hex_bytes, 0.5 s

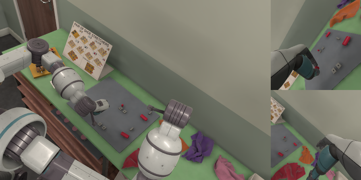R 261 844 582, 0 100 0, 47 0 88, 119, tips 21 -14 152, 30 130 154, 6 130 155. L -82 1165 845, -19 94 29, -75 4 -66, 0, tips 22 -44 153, 24 -74 155, 9 -55 79. Base. Camera 1303, 9 74 67, 99 -13 0

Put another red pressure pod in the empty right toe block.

800800800800800800000800800800800800800800800800800800800800800800FFF8008008008008008008008008008E2B73806
